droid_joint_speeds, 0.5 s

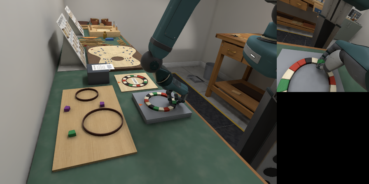R joints -29 61 96 63 -153, 384 146 40, 4 -30 -95, -99 -13 0, 7, tips 15 30 125, 15 60 126, 7 44 70. Torso joints 778. Base. Camera 376 766 429, 23 -83 -51, -95 -31 6

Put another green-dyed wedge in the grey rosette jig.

[0.00, 0.00, 0.00, 0.00, 0.00, 0.84, 0.002, -0.013, 0.000, 0.000, 0.013, 0.000, 0.000, 0.000, 0.000, 0.000, 0.000, 0.000, 0.000]
